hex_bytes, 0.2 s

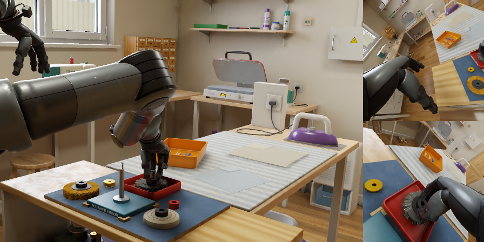R -70 396 1140, 0 100 -1, 32 1 95, 26, tips 16 25 123, 25 68 125, 6 68 124, -14 43 56. L -419 98 1145, 0 100 0, -30 0 -95, 96, tips 17 13 122, 29 -106 123, 6 -107 125, -18 -107 121. Camera 1291, 1 19 98, 100 -4 0

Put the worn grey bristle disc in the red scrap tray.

8008027F0800800800B1F7FF7E3801801828801800824802800800800800800800800800800000800800800800800800800800800800800800
